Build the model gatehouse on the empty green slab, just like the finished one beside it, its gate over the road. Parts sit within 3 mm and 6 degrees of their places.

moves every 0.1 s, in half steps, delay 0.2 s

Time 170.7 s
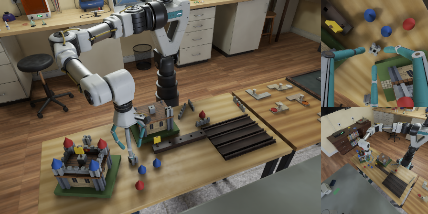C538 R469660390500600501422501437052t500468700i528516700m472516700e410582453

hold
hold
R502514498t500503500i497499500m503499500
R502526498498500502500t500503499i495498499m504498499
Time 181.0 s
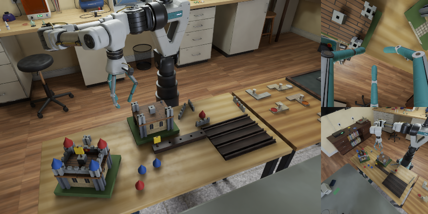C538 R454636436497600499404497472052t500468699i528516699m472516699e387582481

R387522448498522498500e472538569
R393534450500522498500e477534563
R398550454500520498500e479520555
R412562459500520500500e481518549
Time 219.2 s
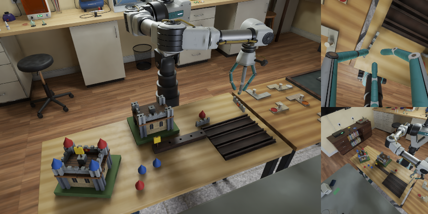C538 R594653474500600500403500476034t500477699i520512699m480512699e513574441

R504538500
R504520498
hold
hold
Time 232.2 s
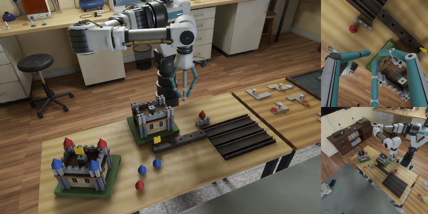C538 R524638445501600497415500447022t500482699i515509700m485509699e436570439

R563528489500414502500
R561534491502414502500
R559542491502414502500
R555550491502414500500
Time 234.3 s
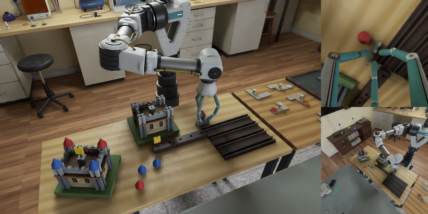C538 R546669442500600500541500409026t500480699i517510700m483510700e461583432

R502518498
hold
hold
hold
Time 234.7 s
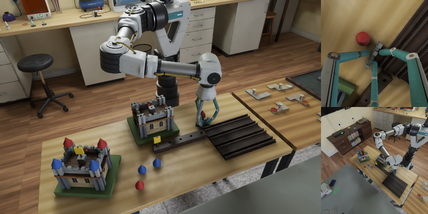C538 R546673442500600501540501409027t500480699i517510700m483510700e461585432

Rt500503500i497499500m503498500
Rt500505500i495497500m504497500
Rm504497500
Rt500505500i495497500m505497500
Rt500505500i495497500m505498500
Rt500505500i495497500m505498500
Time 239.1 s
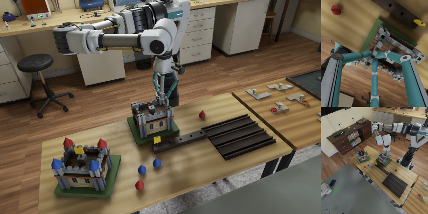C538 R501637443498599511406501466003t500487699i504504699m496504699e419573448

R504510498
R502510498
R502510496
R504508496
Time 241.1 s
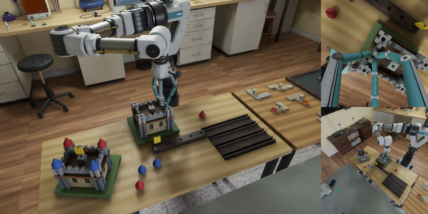C538 R501646443503600501406503465003t500487699i504504699m496504699e413576451

R502512498
R502512500
R502510500
R504508498
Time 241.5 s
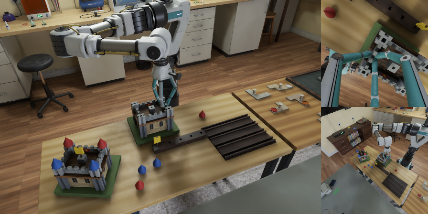C538 R501647443502600501407503465003t500487699i504504699m496504699e414577451

R504506498
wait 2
Rt500509496i490493495m510493495
Rt500501498i501499498m500499498
Rt500490500i513507500m487507500
Rt500486501i519510501m482510501
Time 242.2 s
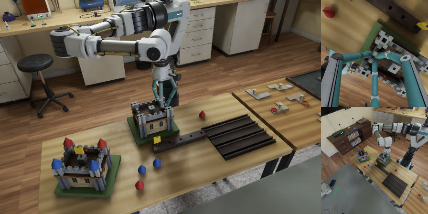C538 R501648443503600501407503465003t500488699i504504699m496504699e414577451

Rt500486501i519510502m481510501
Rt500494501i509505501m491505501
Rm497501500
Rt500501500i499499500
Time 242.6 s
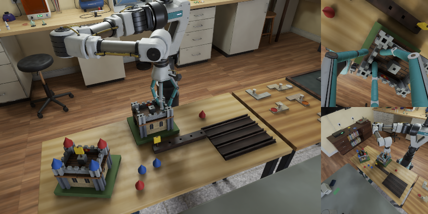C538 R501648443502600501407503465037t500474699i521513699m479513699e414577451

R502496498
R502482498
R502466496
R500452494e483484515
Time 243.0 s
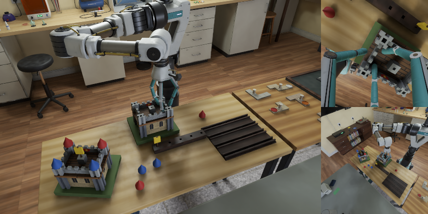C538 R501648443503600501407503465042t500473699i523513699m476514699e414577451

R499452478e481484515
R495464448500502500500e487486513
R490482419500504502500
R488494395
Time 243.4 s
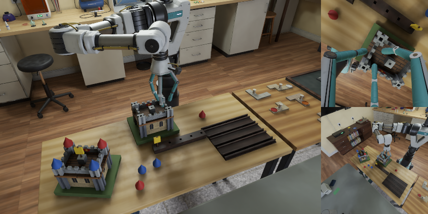C538 R501640441503600501406503465041t500473699i523513699m476514699e414575451

R486502383500506502500
R485504375500506502500
R485506373498506502500
R485510373498506502500
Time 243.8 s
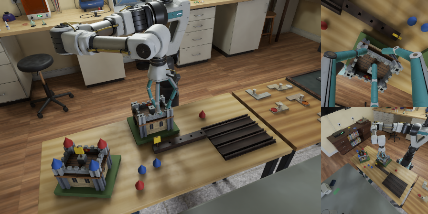C538 R498638423502600501405502467041t500473699i523513699m476514699e415574450

R485518377498506502500
R486530381498506502500e517502489
R488544393498506502500e519500489
R491560411498506502500e515508491
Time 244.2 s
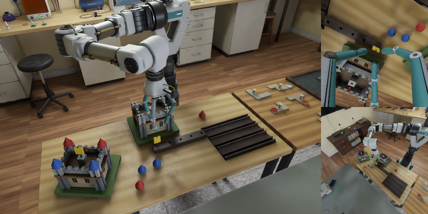C538 R495640402501600501404502471041t500473699i523513699m476514699e420574446

R494568434
R496574456
R499568472498502500500
R501560484
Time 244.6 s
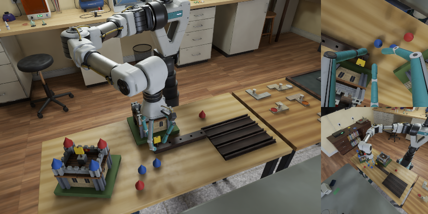C538 R493650387500600501404501474041t500473699i523513699m476514699e427576443

R500548492498502500500
hold
R502514498
hold
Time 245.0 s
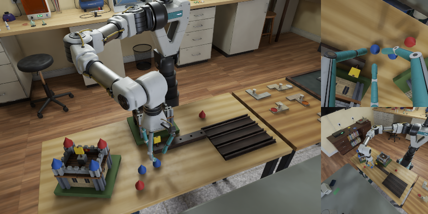C538 R493659385501600501403501475041t500473699i523513699m476514699e428579442

hold
R504516500500500502500t500499500i501501500
R504530500
R504544500
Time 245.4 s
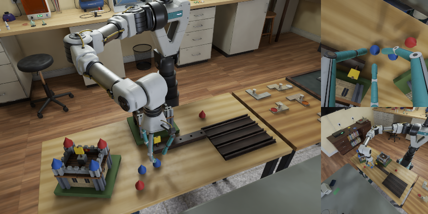C538 R493660385501600500403501475041t500473699i523513699m476514699e428580442

R502550500
R502550500
R502544498
R502536498
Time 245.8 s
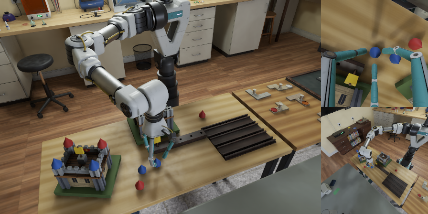C538 R493667385500600500403500475043t500472699i524514699m476514699e429582441

R502528498
R502518498
hold
hold
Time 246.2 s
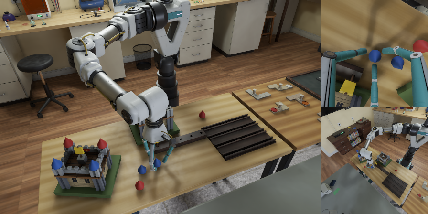C538 R493673385500600500403500475043t500472699i524514699m476514699e429584441

hold
Rt500503500i498499500m502499500
Rt500505500i496498500m504498500
hold
Rt500505500i496498500m504498500
Rt500505500i496497500m504498500
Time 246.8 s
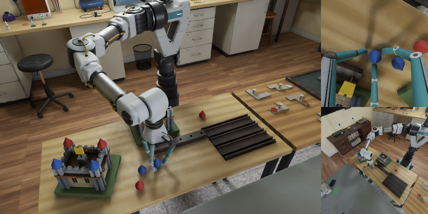C538 R493673385500600500403500475039t500475699i522513699m478513699e429584441

Rt500505500m504498500
Rt500500501i501500500m500499500
Rt500504498i495497498m505497498
Rt500508497i489494496m510494496
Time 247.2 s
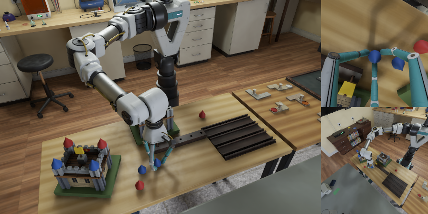C538 R493673385500600500403500475030t500480700i519511700m481511700e429584441

Rt500512496i485492495m514492495
R502500498t500510497
R502490500i487492496
R504474500
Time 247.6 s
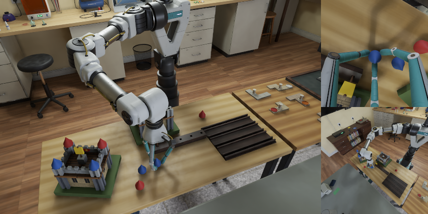C538 R493673385500600500403500475028t500481699i518511699m482511699e429584441

R502456500
R502442502500498502500
R498428508
R495418518500496500500e461466522
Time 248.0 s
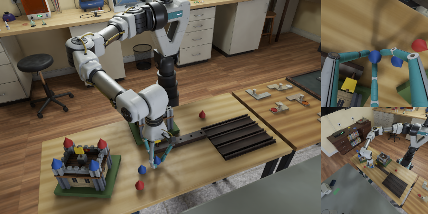C538 R493669385500600500403500475027t500481699i518511699m482510699e429583441

R488408531500496500500e450462529
R481404549500494500500
R474410567502494500500
R470422582502494500500
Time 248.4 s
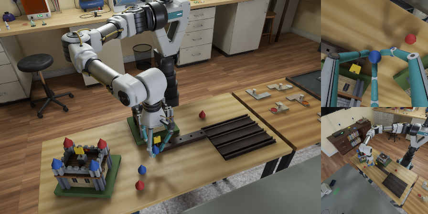C538 R491655388500600499404500473027t500481699i518511699m482510699e425578443

R465442590502494500500
R465458592502494500500
R467472586502494500500
R470482580
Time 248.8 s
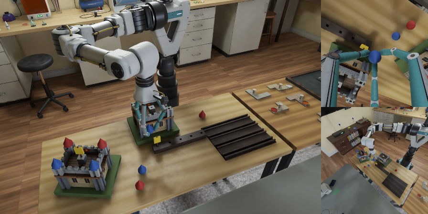C538 R486641401500600499405500469027t500481699i518511699m482510699e415575450

R474492569502496502500
R479496559
R486504543502498500500
R490510530
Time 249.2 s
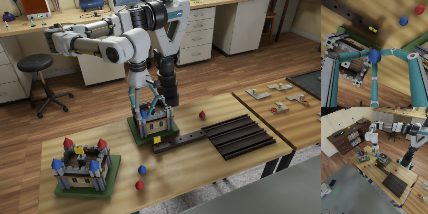C538 R480637416500600499406500467027t500481699i518511699m482510699e406576458

hold
hold
hold
hold
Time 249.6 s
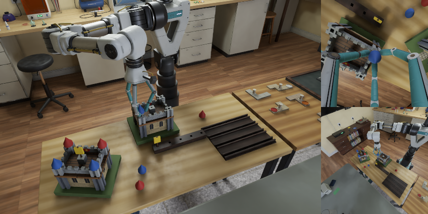C538 R478638422501600500406500466027t500481699i518511699m482510699e402577461

R504504498
R504510498502500502500
R504512498
R504512498502498502500
hold
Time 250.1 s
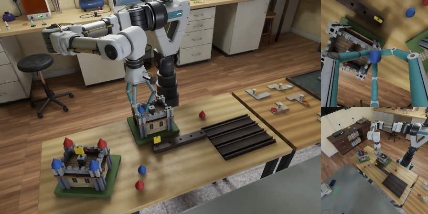C538 R478638422500600500406500466027t500481699i518511699m482510699e402577461

R502508498
hold
R502508498
hold
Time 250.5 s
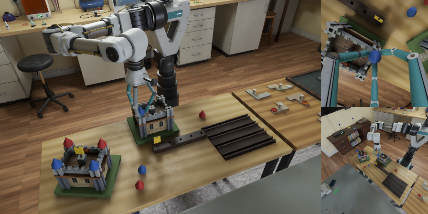C538 R478639422500600501406500465027t500481699i518511699m482510699e403578461

R504508500
R504508500
R504510500
R502510498
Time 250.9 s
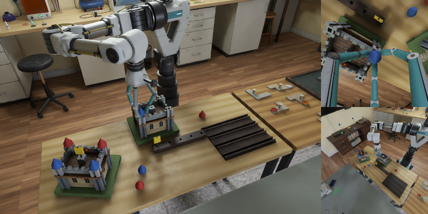C538 R478640422499600501406500465027t500481699i518511699m482510699e403578461

R502510498
R502510498
R504508498
R504506498
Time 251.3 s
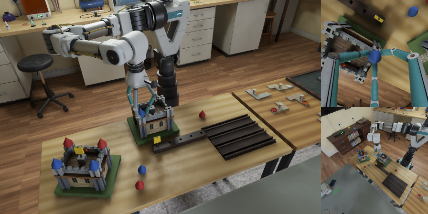C538 R478642422499600501406500465027t500481699i518511699m482510699e403578461

R504506498
hold
hold
hold
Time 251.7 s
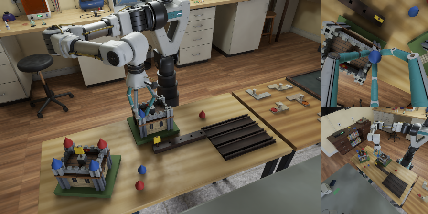C538 R478643422500600501406500465027t500481699i518511699m482511699e403578461

Rt500505499i493496498m507496498
Rt500499500i500500501m500500501
Ri501500500m499500500
Rt500498500i501501500m499501500
Rt500498500i502501499m498501499
Rt500497500i502501500m498501500
R502502500t500494500i505502500m495503500
Ri503502500m496502500
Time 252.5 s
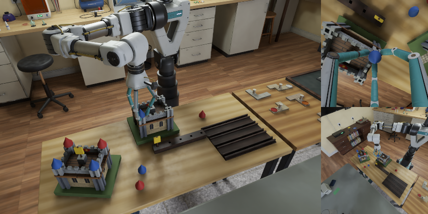C538 R478643422499600501406500465032t500479699i520512699m480512699e403578461

Rt500496500i503501500m497501500
hold
R504494498
R504480498
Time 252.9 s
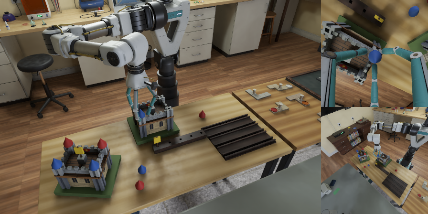C538 R478643422500600501406500465042t500473699i524514699m476514699e402578461

R504460498
R504444498
R503442482
R503452452500502500500
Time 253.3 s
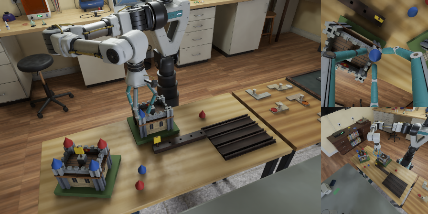C538 R478640422500600501406500465043t500472699i524514699m476514699e403578460

R504472420500504500500e513484487
R506492392500506500500e523482477
R505512378498506500500
R505528374498508502500
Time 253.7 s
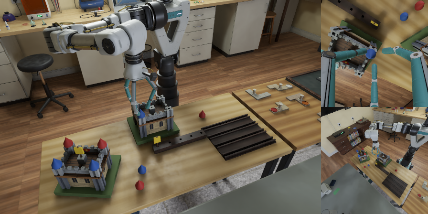C538 R478631416500600501406500466043t500472699i524514699m476514699e406575458

R505544378498508500500
R504558386498508500500
R503574402496506500500
R502584422496506500500
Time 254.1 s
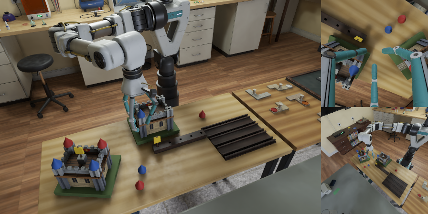C538 R479634395500600502405500470043t500472699i524514699m476514699e415573450

R503586446
R502584466498504500500
R501576480
R501566490
